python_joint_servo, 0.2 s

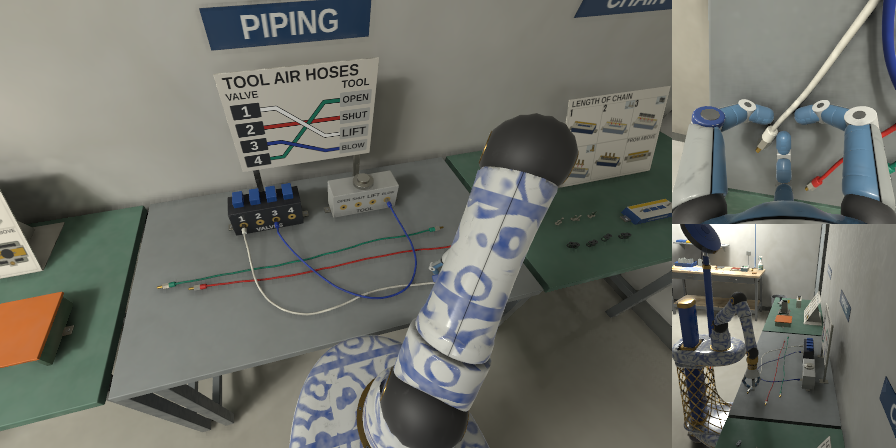R joints 40 38 -4 119 1 21 -35, 342 -288 853, 0 -6 -100, 99 -16 1, 27, tips 0 -21 133, 18 11 133, -19 11 133. Torso joints 585. Base. Camera 15 132 1605, 63 -16 -76, -25 -97 0
arm.servo_j([0.705, 0.660, -0.077, 2.085, 0.011, 0.360, -0.612])
arm.gripper.move(0.027)
arm.move_thumb(0.000, -0.021, 0.133)
arm.move_index(0.018, 0.011, 0.133)
arm.move_middle(-0.019, 0.011, 0.133)
torso.move(0.585)
base.move(0.000, 0.000, 0.000)

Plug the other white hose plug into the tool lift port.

arm.servo_j([0.707, 0.669, -0.076, 2.085, 0.011, 0.350, -0.613])
